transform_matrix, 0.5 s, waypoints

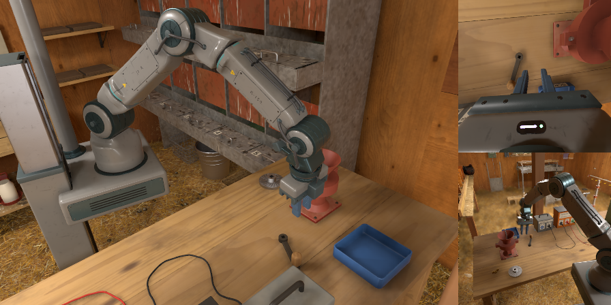R 410 -464 111, 12 16 -98, 97 18 14, 26. Base. Camera -3 -961 638, 36 79 -50, 89 -45 -6
matrix: -0.199 0.973 0.115 0.410 0.971 0.180 0.158 -0.464 0.133 0.144 -0.981 0.111; gripper: 0.026
base: 0.000 0.000 0.000

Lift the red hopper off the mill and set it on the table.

matrix: -0.798 0.536 0.277 0.481 0.602 0.686 0.408 -0.448 0.028 0.493 -0.870 0.211
